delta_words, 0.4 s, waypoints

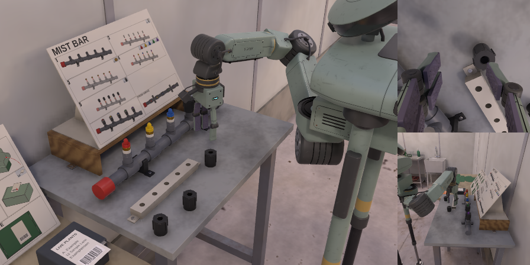R 24 697 1139, 0 100 0, 48 0 -88, 56. Base. Camera 798, 0 53 85, 100 0 0

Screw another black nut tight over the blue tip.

R right 11 down 26 near 31 tipaway 0 B500500500
